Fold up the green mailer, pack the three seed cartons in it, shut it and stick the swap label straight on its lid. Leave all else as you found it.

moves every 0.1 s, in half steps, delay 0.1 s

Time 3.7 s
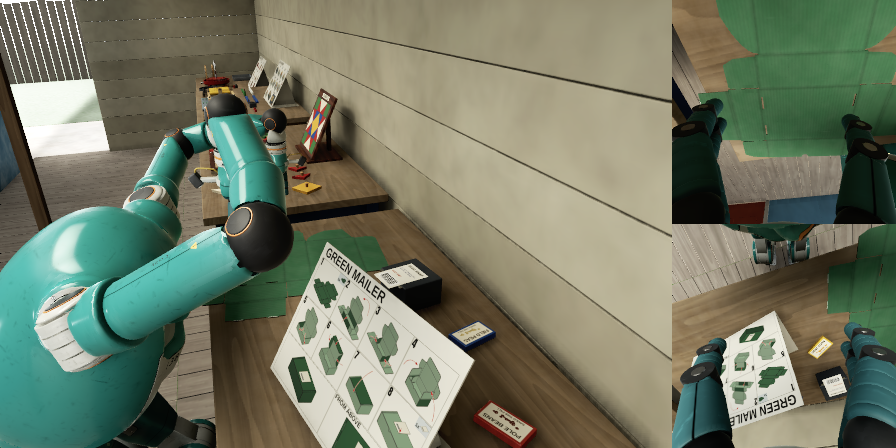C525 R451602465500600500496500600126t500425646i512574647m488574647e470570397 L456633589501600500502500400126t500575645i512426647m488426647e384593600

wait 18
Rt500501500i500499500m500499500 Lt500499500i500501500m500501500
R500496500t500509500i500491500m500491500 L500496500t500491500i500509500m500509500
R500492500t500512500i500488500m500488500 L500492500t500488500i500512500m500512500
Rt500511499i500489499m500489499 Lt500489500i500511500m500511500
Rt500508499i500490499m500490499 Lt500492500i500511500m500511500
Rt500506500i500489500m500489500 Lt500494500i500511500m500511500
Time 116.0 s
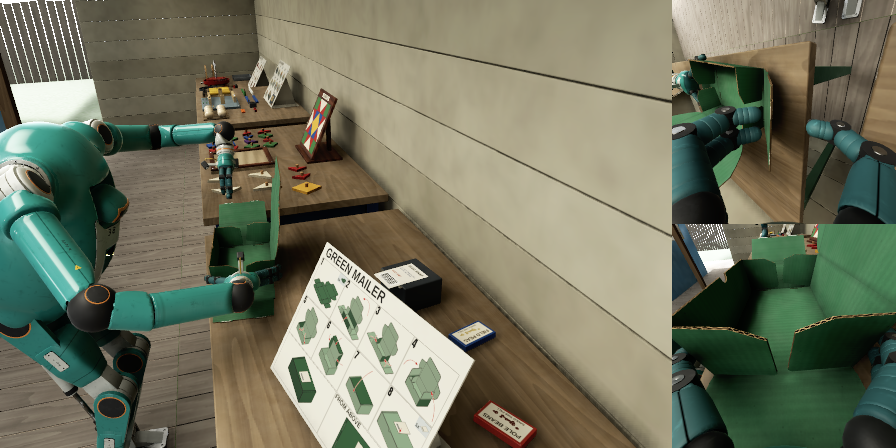C525 R431671543486531594599500514126t500402630i512596632m488596632e378631450 L407648638509580441488560579044t500531629i512470630m488470631e331610693

hold
Ri500499500
hold
L497522510512498503500
L492556524530498504500
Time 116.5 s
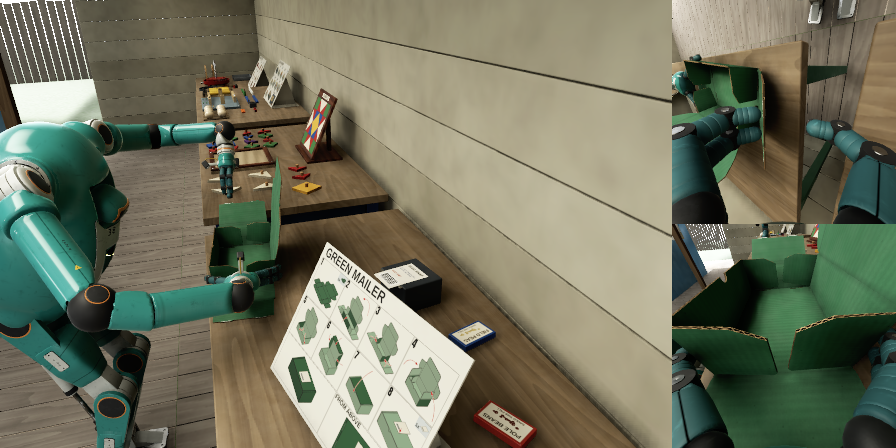C525 R431671543486531594599500514126t500403630i512596633m488596632e378631450 L407649639508581442488558580045t500531629i512470630m488470631e331610694

L495576520538500504500
L502576504534500504500
L509552483
L516520467498500500500
L521492459488500499500
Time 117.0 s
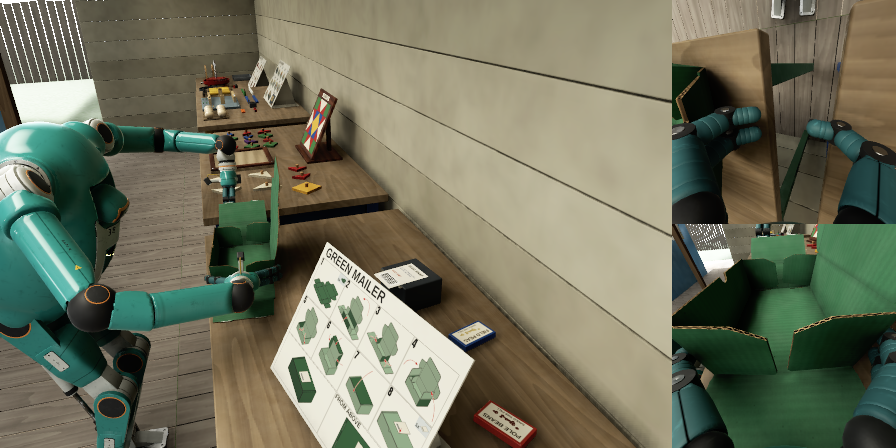C525 R431671543486531594599500514126t500403630i512595633m488596632e378631450 L407666640505593463486537592045t500531629i512470630m488470631e335612692

L523474455488500497500e527504490
L527464448
L530460438
L529458424496500500500
L528460412494500500500i500499501
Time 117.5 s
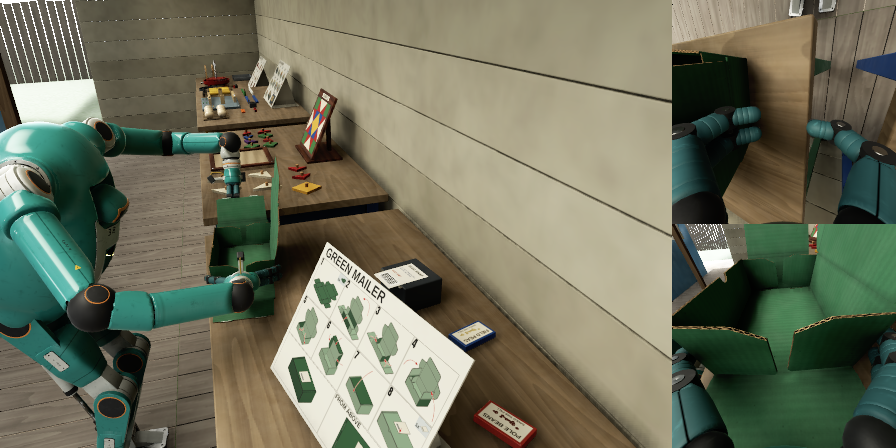C525 R431671543486531594599500514126t500403630i512595633m488596632e378631450 L414657626506590457486544589045t500531629i512470630m488470631e344615688

L523472421494500500500
L515484447
Rt500504503i500500501m500497502 L508494474
Rt500509506i500497502m500494504 L503498488
Rt500514508i500492505m500490506
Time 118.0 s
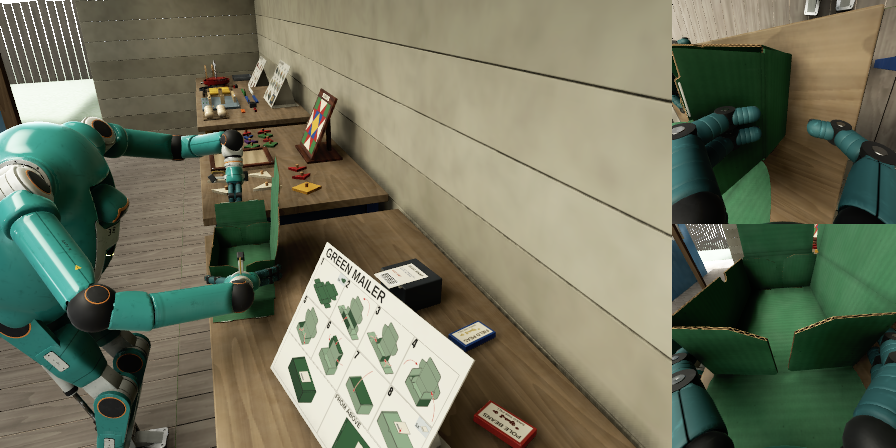C525 R431671543486531594599500514126t500404631i512596632m488595633e378631450 L419652611506588454486547587045t500532629i512469631m488470631e356617680

Ri500490506m500491505 L500500498
Rt500511507i500488507m500490505
Ri500491505m500491505
Rt500510506m500489505 Li500500499
Rt500511506i500493503m500488505
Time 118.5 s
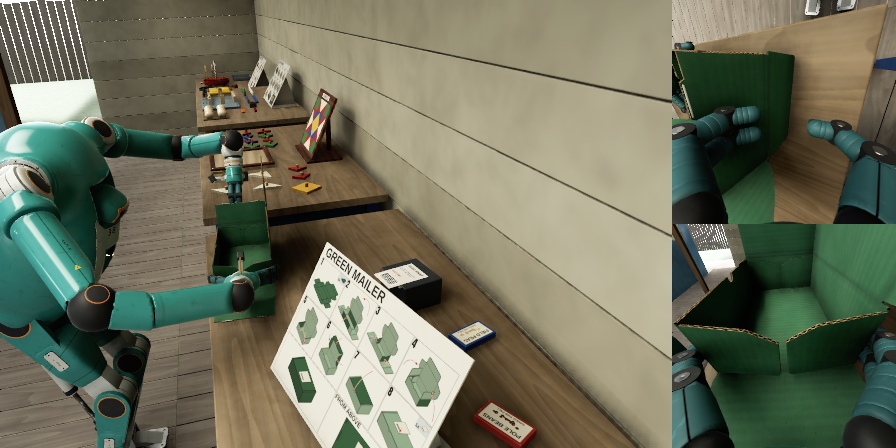C525 R431671543486531594599500514126t500410635i512589637m488588638e378631450 L419652610506588453486547587045t500532629i512469631m488470631e356618680

Rm500488506
Rm500488506
Ri500495503m500487506
L510500495
Rt500510506m500486507 L521498485
L520500471m500500499
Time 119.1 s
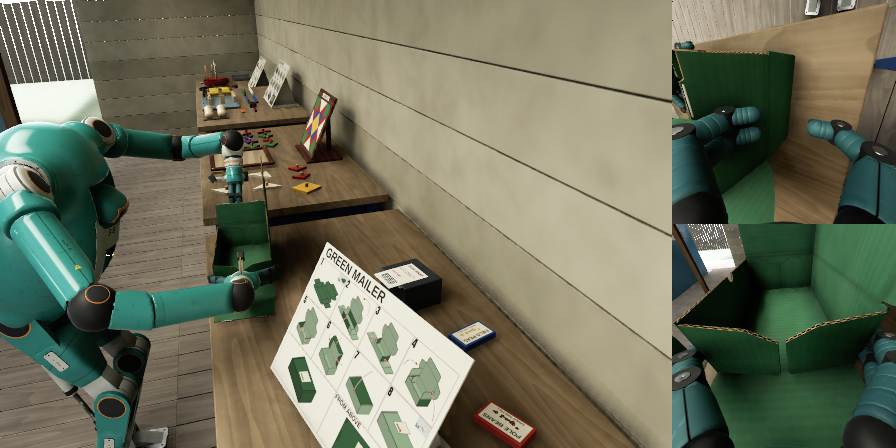C525 R431671543486531594599500514126t500410635i512589637m488587638e378631450 L419652610507588453486547587045t500532629i512470630m488470631e357618680

Rm500485507 L513504459
Rm500484507 L509514456i500500501m500499500
L507526458
Rt500510505m500483507 L504532468i500499501m500498501
L501530478
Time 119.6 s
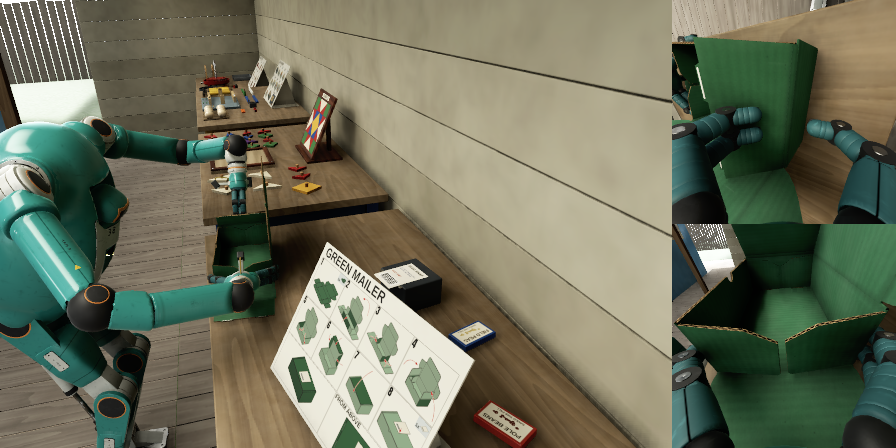C525 R431671543487531594599500514126t500410635i512588637m488587638e378631450 L423655600506588453486547587044t500532629i512471630m488471630e363621673

Rt500509505i500496502m500482508 L501526486504500500500m500497501
L501520492508500501500i500497502m500497502
L500514498
L500508500504500500500
Li500498501
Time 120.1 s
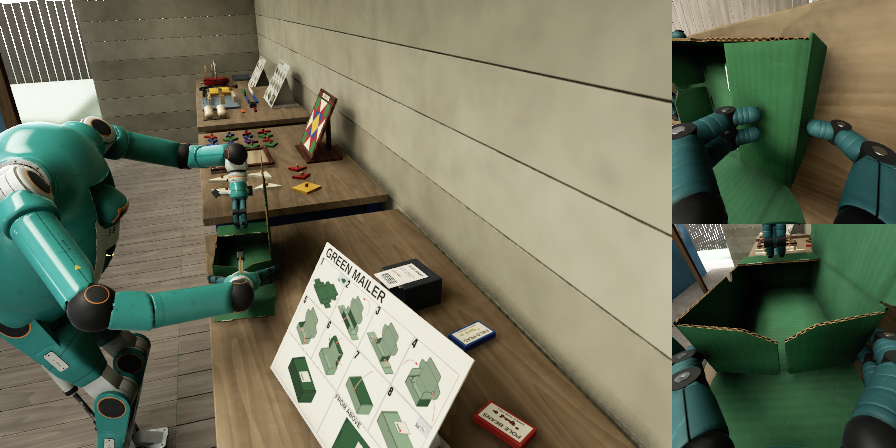C525 R431671543487531594599500514126t500409635i512588637m488586639e378631450 L423660597506589456486545588045t500532629i512470630m488469631e364623671

Ri500497502m500481508 Li500498501
Rt500508504m500484507 Lt500496500i500501500m500502500
Rt500503502i500499501m500494503 L498506502506500500500i500502499
Rt500499500i500500499m500501500 L498510504516500503500t500492498i500507498m500506498
Rt500498499i500502499m500502499 L500516502530500506500t500489496i500511497m500510497
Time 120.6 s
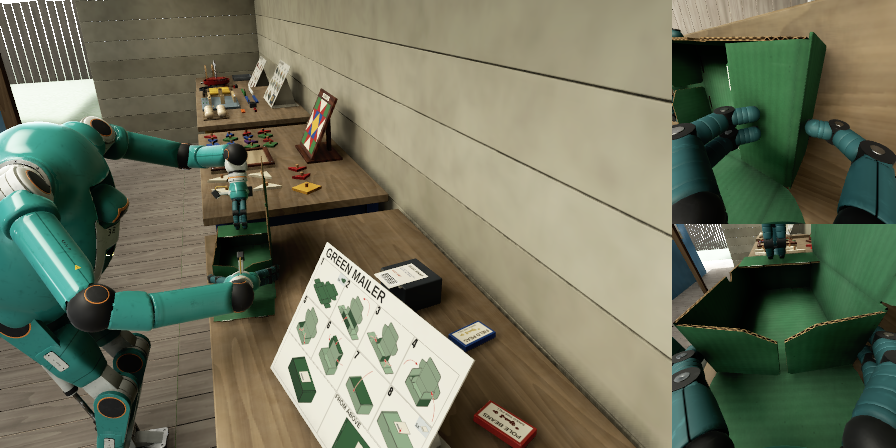C525 R431671543487531594599500514126t500409635i512588637m488586638e378631450 L423660597507590457486543589043t500529629i512469631m488469631e365623670

Rt500499499i500502499m500501499 L500520502540500507500t500487495i500512496m500513496
L502524500540500505500t500492497i500508497m500507498
L500528502534500504500t500495500i500505500m500504500
L500530504530500504500t500497501m500503501
Ri500499500 L500532506528500504500t500496500i500503501m500503501
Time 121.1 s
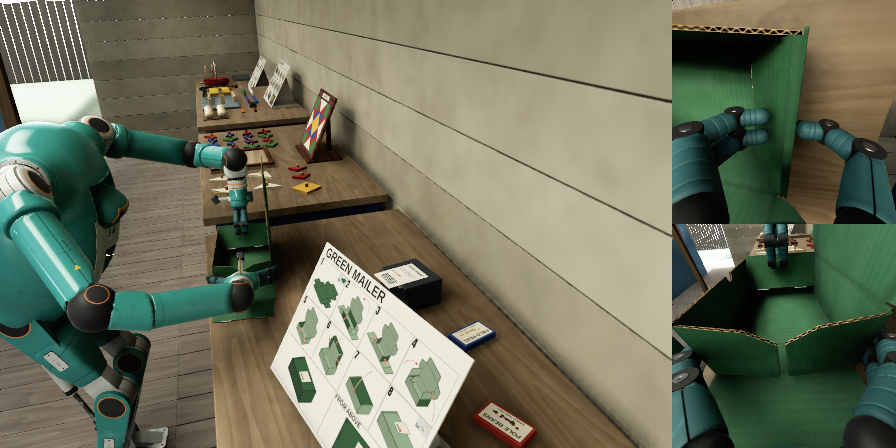C525 R431671543486531594599500514126t500407633i512591635m488589637e378631450 L423665598502599486485514598024t500520626i512479627m488478627e374619662

L500526506520500503500t500494499i500506500m500505500
L500520504t500494498i500507499m500507499
Rm500498501 L498512504496500500500t500493499i500507499m500507499
Rt500501500i500499501 L498506504486500499500t500493499i500506499m500506499
L498500504482500499500t500493499i500506499m500505499
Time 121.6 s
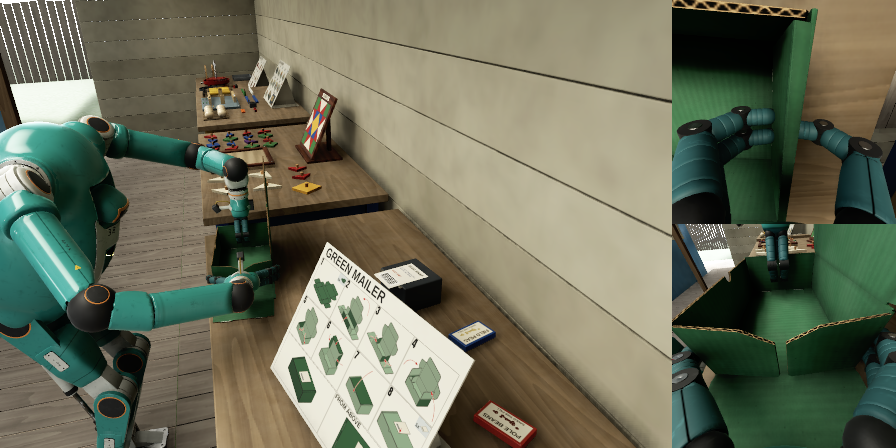C525 R431671543486531594599500514126t500406633i512591635m488589636e378631450 L423671599500600498485502599013t500514626i512485628m488484628e377619659

L498500502482500497500t500492497i500507498m500506498
Rm500498501 L498498502482500497500t500492497i500508497m500508497
L500498502480500497500t500491497i500509497m500508497
L502496500478500497500i500509496m500508497
Rt500501501i500498501 L500498500474498496500t500490495i500510495m500510496
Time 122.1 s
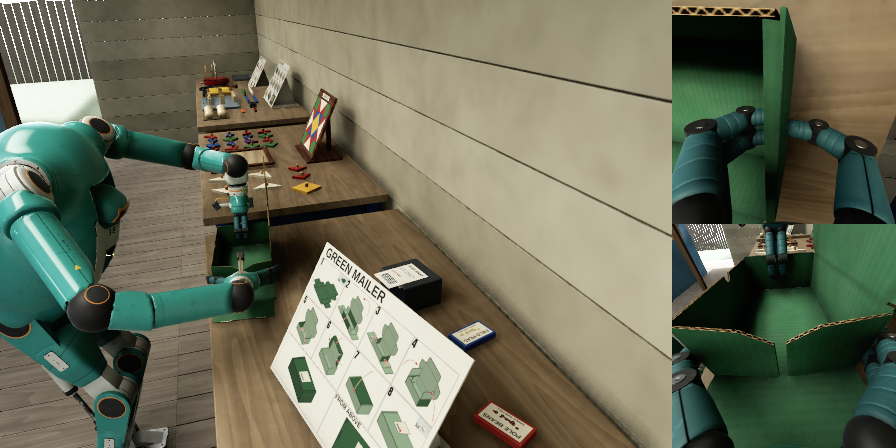C525 R431671543487531594599500514126t500406632i512591635m488589637e378631450 L423670600502599484485516597006t500510626i512487629m488487628e371622665

Rm500498501 L498500498472500496500t500489495i500512494m500511495
Rt500502502 L500500498470500496500t500488494i500513493m500512493
L500498498478500497500m500513493
Li500514491m500514492
Rt500503502
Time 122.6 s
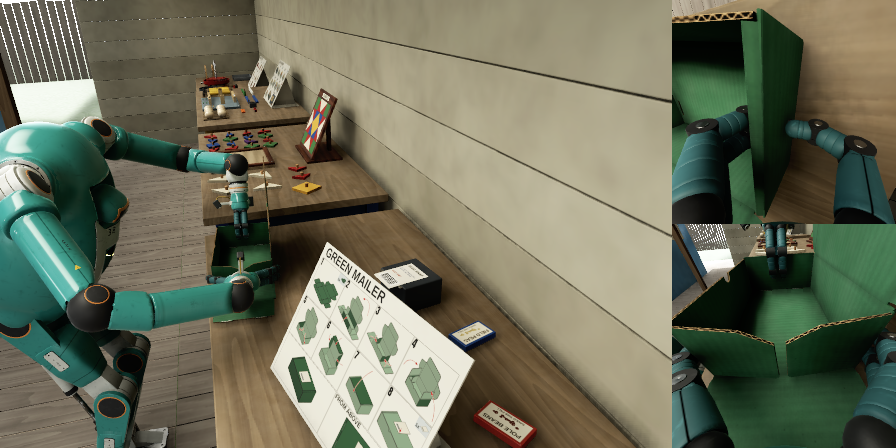C525 R431671543486531594599500514126t500406632i512591635m488589637e378631450 L423670599506592461486540591007t500510627i512487631m488486631e363625671

hold
hold
Ri500498502 L500502498508500503500
Rm500497502 L502504500518500503500i500515490m500514491
Rt500503503 L502506500528500504500
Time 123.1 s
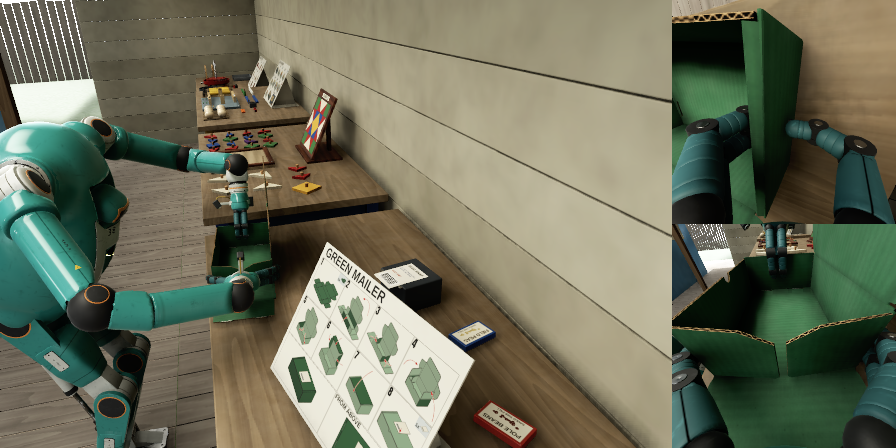C525 R431671543486531594599500514126t500406632i512591635m488589636e378631450 L423670599505593462486538591007t500510627i512487631m488487631e364625670

L500508500536500504500
L500510502548500507500
Rt500504502 L502512502557498510500
L502510504544498507500
Rt500504502
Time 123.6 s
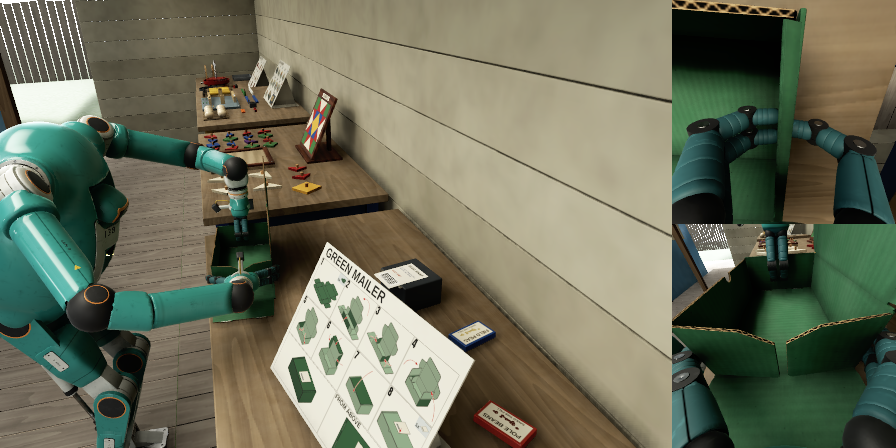C525 R430671543486531594599500514126t500407633i512591636m488589637e378631450 L423670599499600503485497599004t500511628i512489628m488489628e377619659

Ri500497502 L501510508506500500500i500511494m500511495
hold
L500510506
Ri500496501 L500510506500498500500t500492496i500508496m500507497
L500510506496498500500t500495499i500505498m500504499
